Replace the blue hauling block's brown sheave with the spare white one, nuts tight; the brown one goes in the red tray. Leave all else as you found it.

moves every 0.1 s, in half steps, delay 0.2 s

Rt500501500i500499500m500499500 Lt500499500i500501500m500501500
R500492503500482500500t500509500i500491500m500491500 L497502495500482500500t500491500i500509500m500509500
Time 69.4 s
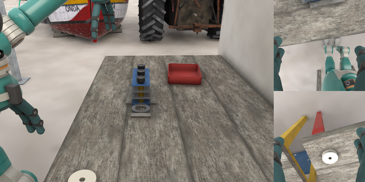C524 R437568342500600499525501597126t500425646i512574647m488574647e378520298 L469535460501600500475500403126t500575645i512426647m488426647e432498521

R500482506500454500500t500512500i500488500m500488500 L493504486500454500500t500488500i500512500m500512500
R501462517500436500500t500511500i500489500m500489500 L485508471500436500500t500489500i500511500m500511500
R501440530500430500500t500508499i500490499m500490499 L478514455500430500500t500492500i500511500m500511500e511496478
R502426549500430500500t500506500i500489500m500489500 L468520439500430500500t500493500i500511500m500511500
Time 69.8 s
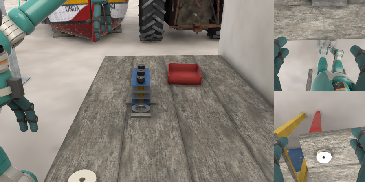C524 R437563344500600499497501600108t500437646i512562647m488562647e380520299 L468536457501600500503500400109t500564646i512438647m488438647e433497520

R504424569500430500500t500506500i500489500m500489500e547468540 L462524425499430502500t500494500i500511500m500511500e521492457
R507438587500430500500t500506500i500488500m500488500e555464550 L458524417499430502500t500494500i500511500m500511500e522490447
R508458602500430500500t500507500i500489500m500489500e555460558 L457526415500430500500t500494500i500511500m500511500e524494441
R506480603502432501500t500508500i500489500m500489500e554472560 L462524422500430500500t500493500i500511500m500511500e523496443
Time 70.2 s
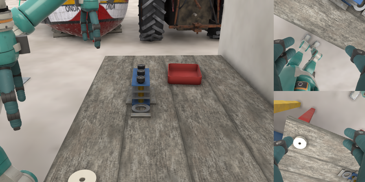C524 R439547361500600499441501581085t500445646i512547647m488547647e390513307 L459541439500600500558500418085t500555646i512452647m488452647e437496511

R506492595500432500500t500509500i500495500m500495500e552486556 L468520433499430502500t500492500i500504500m500504500e515494449
R504500572500430500500t500509500i500496500m500496500e536488544 L476516451499428502500t500491500i500505500m500505500e513500461
R504500548501432498500t500509500e519488530 L484510470500430500500t500491500e507498474
R502498525503450500500t500501500i500495500m500495500e510494513 L490504484500448500500t500499499i500504499m500504499
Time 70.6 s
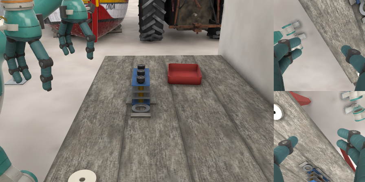C524 R440545379500600499409500541067t500455646i512539647m488539647e400508319 L452545426500600500591500458068t500545646i512460647m488460647e440495500

R501500508502476501500t500516497i500484497m500484497 L495500493500476500500t500484497i500515497m500515497
R500502500500494500500t500505499i500497499m500497499 Lt500497500i500502500m500502500
Rt500501500i500504500m500504500 Lt500482497i500510499m500510499
Lt500504501i500493501m500493501
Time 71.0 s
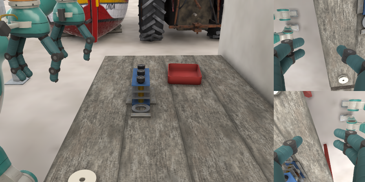C524 R440545381500600500403500525047t500466644i512530645m488530645e402508320 L452545424500600500597500474049t500535645i512469645m488469645e440494498

hold
hold
B503502502
B512506508
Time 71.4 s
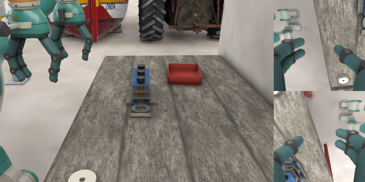C524 R440545381500600500403500526059t500461645i512537646m488537646e402508320 L452545424500600500597500474057t500538646i512464646m488464646e440494498

B524513516
B536520524
B544526530
B550530534
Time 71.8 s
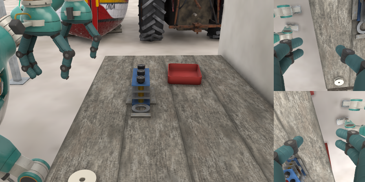C524 R455545390500600500402500520059t500461645i512538646m488538646e416508326 L464545434501600500598500479059t500539646i512463646m488463646e447494505

B553531536
B552530536
B547527532
B539523527
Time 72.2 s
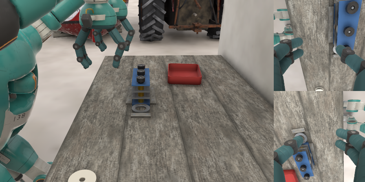C524 R485546410500600500400500510059t500461645i512537646m488538646e452508342 L489546455500600500599500490059t500539646i512463646m488463646e463494523

B530517521
B518510513
hold
hold
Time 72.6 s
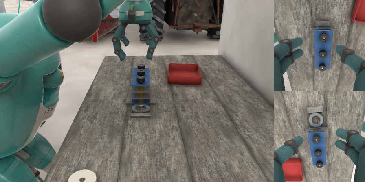C524 R498546422500600499400500504059t500461645i512537646m488538646e473508354 L500546467500600500600500495059t500539646i512463646m488463646e472494535

hold
L500500500
hold
hold
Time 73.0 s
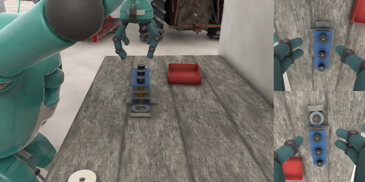C524 R497545421500600500400500505059t500461645i512538646m488538646e472508353 L499545466500600500600500495059t500539646i512463646m488463646e472494535

hold
R500506506500540500500t500502500i500499500m500499500 L501506496498540499500t500498500i500501500m500501500
R504516517502582501500t500510500i500490500m500490500 L505518494497580500500t500490500i500510500m500510500
R508532533502596501500t500512500i500488500m500488500e504492517 L510536488497596500500t500488500i500512500m500512500
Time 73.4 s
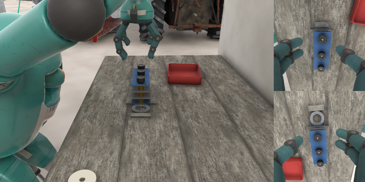C524 R497546421500600500401500516059t500462645i512537646m488537646e473508354 L499546465501600500599499484059t500539646i512463646m488463646e473495535

R510546543502598501500t500507500i500493500m500493500e509494523 L511548481496598499500t500495500i500503500m500503500e526534491
R509558539502598501500t500511498i500492499m500492499e511500520 L510556482497598497500t500489497i500508498m500508498e525536495
R506564529503598503500t500503500i500497500m500497500e510506513 L506558490497598497500t500496500i500503500m500503500e523540501
R504558517503598503500t500512497i500491498m500491498e503506503 L501552496497596497500t500490498i500508499m500508499e518538507
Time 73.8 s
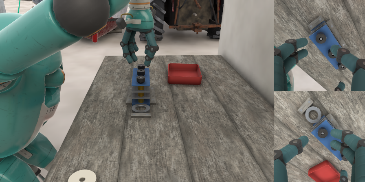C524 R499555429500600501436499577037t500473645i512527646m488527646e475507358 L501555462500600498563499423040t500528645i512471646m488471646e479502534

R500546506503592503500t500524490i500481494m500481494e501504496 L501540498497590497500t500477491i500518495m500518495e513534509
R500530500503558500500t500497501i500501501m500501501 L500526500497558497500t500497499i500503500m500503500e509524508
R500524500502522501500 L500520500t500509503i500495502m500495502e503512505
R500516500 L500512500i500491503m500491503
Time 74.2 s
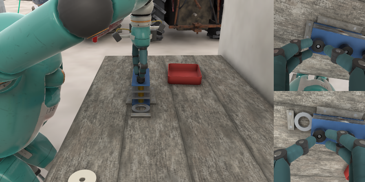C524 R499565431500600503492497600007t500490640i512514643m488514643e475508358 L502564462500600497508497400009t500511640i512485643m488484644e482509536

R501516496499500502500t500483506 Lt500517506
Rt500481506 Lt500516505
Rt500478507 L501502498t500506501
R500516494t500476507 L500500500500500500500t500499500
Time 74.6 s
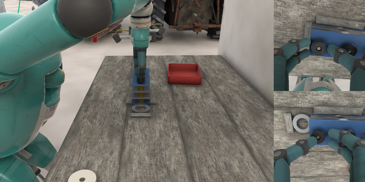C524 R499565432501600504494496600020t500487640i512524647m488524647e475508359 L502566462500600496507496400034t500527646i512476646m488475646e482510536

Rt500474508
R501512493t500473507
R501504490t500472507
R498484496t500501500
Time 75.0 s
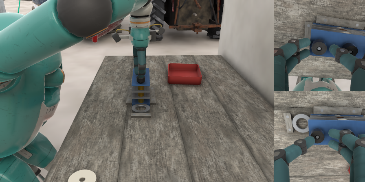C524 R500566431500600503494497600044t500463648i512524647m488524647e475508359 L502566462500600496507496400034t500527646i512476646m488475647e482510536

R496480499t500513498 L500498500
R498486499t500514497
Rt500508498
hold
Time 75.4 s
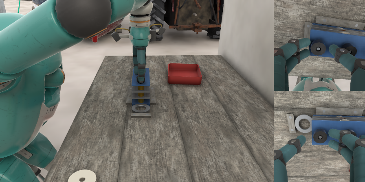C524 R499563431500600504494496600037t500471647i512524647m488524647e475507358 L502566462500600496507496400034t500526646i512476646m488475647e482510536

hold
R500508503
R500516503
R502520501
R500518500
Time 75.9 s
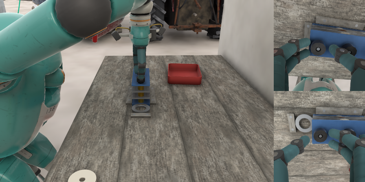C524 R499565431500600503493497600034t500474646i512524647m488524647e475508358 L502566462500600496507496400034t500526646i512476646m488475647e482510536

R499512502
hold
hold
hold
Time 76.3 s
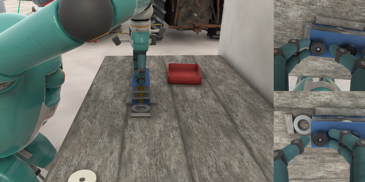C524 R499567431500600503493497600034t500474646i512524647m488524647e476509358 L502566462500600496507496400034t500526646i512476646m488475647e482510536

R501502498t500509500i500491500m500491500 L498504499t500490499i500508500m500508500
R501504498500498500500t500505499i500496499m500496499 L497506497500498500500t500495498i500502499m500503499
Rt500518494i500486496m500486496 Lt500483493i500512496m500513496
R498500499500498500500t500506500i500495500m500495500 L500502500t500496500i500504500m500505500
R498500499500498500500t500501500i500499500m500499500 L500500500500498500500t500499500i500501500m500501500
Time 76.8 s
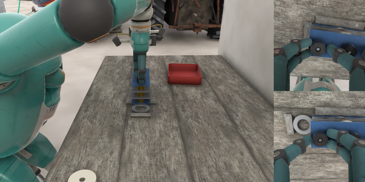C524 R499568431500600503493497600021t500481645i512519646m488518646e476509358 L501567461500600497508497400021t500519644i512481645m488480646e482510536

R500500500500494500500t500516493i500487495m500488496 L500500500500494500500t500485494i500512496m500512496
R500500500500482500500t500530483i500476489m500477489e500498503 L501502498500482503500t500471484i500523490m500524490
R500500500501464498500t500536477i500470485m500472485 L501500498500464503500t500466479i500527487m500528486
R500500500500432497500m500473486 L500500500500432503500t500468480
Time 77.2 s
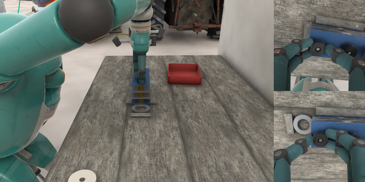C524 R499568431500600503489497599018t500482645i512518646m488517646e476509358 L502567461500600497512497401018t500517644i512482645m488482646e482510535

R502498501500404494500i500471486m500472487e507514501 L502500501500404503500t500467480i500528487m500528486
R502498501501392496500t500534479 L500498503502394504500m500528487
R502498501501390496500 L500498503502390504500e489476498
R500498503500390494500e507516504 L499500502502390504500
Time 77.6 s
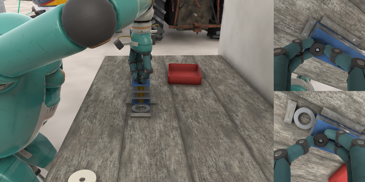C524 R500568431500600504438497579015t500484644i512517646m488516645e477513358 L502567461500600497562497421015t500515643i512483645m488483645e481507535

R499498502500390494500 L499498502500390503500
R499498502500390494500e507516504 L497498503499390504500
R499498502500390494500 L499500502500390506500
R499498502500390494500e506514502 L496500502502390504500e490476494
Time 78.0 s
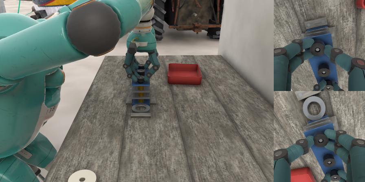C524 R500568432500600504400499509015t500484644i512517646m488516646e479517358 L502567462500600496600499491015t500515643i512483645m488483645e479503535

R499500502501390496500 L497500500502390504500
R499500502502390494500t500533481m500474487e504516498 L496500499500390506500
R497500500502398494500t500525487i500478491m500480491 L496500499500398506500t500475487i500521491m500522491e487478494
R498500499501440496500t500509497i500492498m500493498 L497500497500438503500t500491497i500507498m500508498
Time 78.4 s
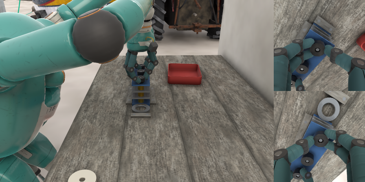C524 R500568432499600503432502427015t500484644i512517646m488515645e480521359 L502567463500600497568502573015t500515643i512483645m488483645e476499534

R500500500501490498500t500499500i500501500m500501500 L497500497500490500500t500501500i500499500m500499500
R501500498500548503500t500499499i500502500m500502500 L498500496498550499500t500502500i500498500m500498500
R501500498500594503500t500498499i500503500m500503500e494484498 L498500496500596497500t500502500i500497500m500497500
R501500498500614503500t500498499i500503500m500503500 L500500497498616496500
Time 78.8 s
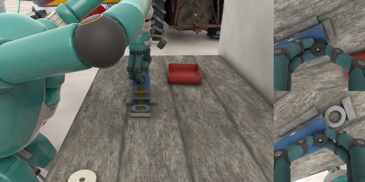C524 R499568432500600503448503415019t500481645i512518646m488517646e480521359 L502567463501600497551503586019t500518644i512482646m488482646e476497534

R500500497499618504500e493480496 L500500497498620496500t500499499e512522505
R500502497500618506500 L501502498498618496500
R500500500500616506500t500499501i500501500m500502500e491478498 L501500498498616496500t500498499
R498500499500616506500t500498501i500501500m500503500 L500500497498616496500t500498499
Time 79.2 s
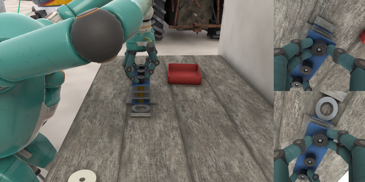C524 R500568432500600503402501481025t500479644i512521646m488520646e479517358 L502567462500600496598501519023t500520644i512480646m488480646e478502535

R498498499499616504500 L498500499500618494500e510518501
R498500499499616504500i500501500 L498500499500618494500
R500500500499618504500t500502501i500497501m500497501e492480501 L498500499498618496500t500504502i500502501m500503500
R500500500500616506500t500503501i500496501 L500500500498616496500t500505503i500503501m500504501
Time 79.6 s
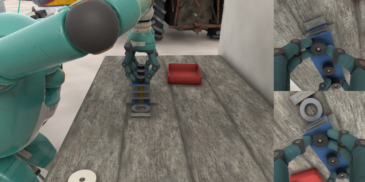C524 R499568431500600503429498570028t500477645i512522646m488523646e477513358 L502567462500600497571498430023t500520643i512480646m488479646e481507535

R498498499502608504500t500504500i500496500m500496500e489476501 L500500500498608496500t500504502i500504501e506514502
R498500499500572503500t500504500i500495500m500495500 L498500499500572497500t500494498i500505498m500504498
R498500499499524502500t500511496i500491497m500492497 L500500497500524497500t500478491i500515493m500515493
R501500498498460499500t500525488i500480492m500481492 L503500497500460500500t500466482i500526487m500525487
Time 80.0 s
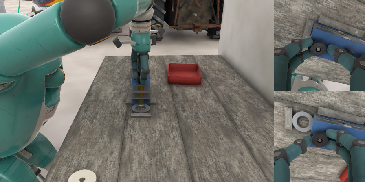C524 R499568431500600504494496600022t500480645i512519647m488519647e475509358 L501567462500600497506497400023t500522645i512481647m488482647e482510536

R503500500501408496500t500535479i500472486m500473487 L504498498500408503500t500468481i500528486m500527486
R503500500501386496500t500532482i500474488m500476489e508520499 L503498500500384506500t500468481i500529486m500528486
R502498501501382496500m500476489 L503498500500380506500e489474498
R502498501500380494500t500530483 L502498501502380504500i500530486
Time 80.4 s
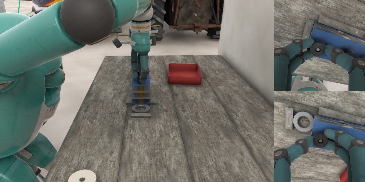C524 R499568431500600504454497589016t500484644i512516646m488516646e477512358 L502567461500600497546497411015t500516643i512483645m488484645e481509535

R502498501500378494500t500529484i500476489 L502498501502378504500
R500498503500378494500e507516504 L500498503502378504500
R500498503501380496500 L500498503502380504500
R500498503502380494500m500477490 L499498502502380504500e485474495
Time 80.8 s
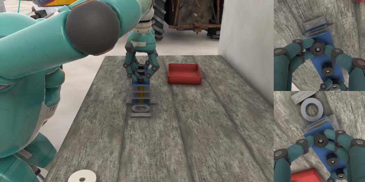C524 R500568431500600503400499509016t500484644i512516646m488516646e479516358 L502567462500600497600500491015t500516643i512483646m488485645e479504535

R499498502502380494500e506518500 L499498502500380506500
R499500502501380493500 L496498502500380506500
R499500502500388494500t500522489i500482493m500483493 L496498502502388504500t500475488i500523490m500521491
R499500502500434497500t500508497i500494498m500494498e503506503 L497498500500434503500t500491496i500508497m500507497
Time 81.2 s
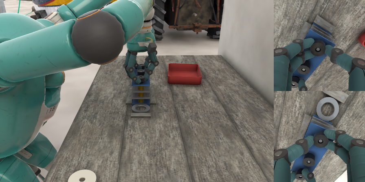C524 R500568432500600504423502437016t500483644i512516646m488516646e480521358 L502567462500600497577502563015t500516643i512483646m488485645e476498534

R500500500501488498500t500499500i500501500m500501500 L498498499499488502500t500501500i500499500m500499500
R498500499502548501500t500498500i500502500m500502500 L497498497498548499500t500502500i500498500m500498500
R500500497500594503500t500497500i500503500m500503500 L497500497498594496500t500502500i500497500m500497500e508516507
R498500499499614504500t500498500i500503500m500503500 L498500499498616496500
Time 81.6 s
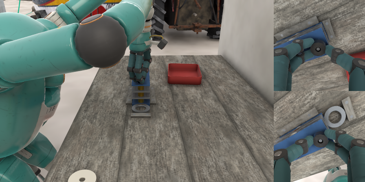C524 R500568432500600503448503415019t500481645i512517646m488518646e480521358 L502567462500600496551503586019t500519643i512482646m488484646e476498534

R500500500499616504500t500498499i500502500e491476498 L501500498500618494500
R501500498499616504500 L501500498500616494500
R500500497502618504500t500499500i500502500m500501500 L500500497498616496500e510520503
R500500497502618504500t500499501i500502500m500502500 L501500498498618496500t500499500i500499500m500499500
